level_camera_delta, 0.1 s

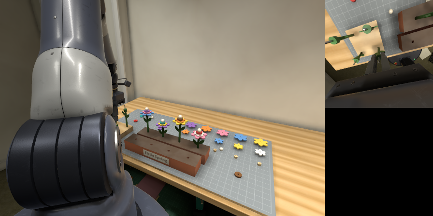R -214 306 614, -1 100 0, 86 1 -51, 15. Base. Camera 421, -1 39 92, 100 1 0

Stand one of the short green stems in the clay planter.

R509462494500500500494 B500500500
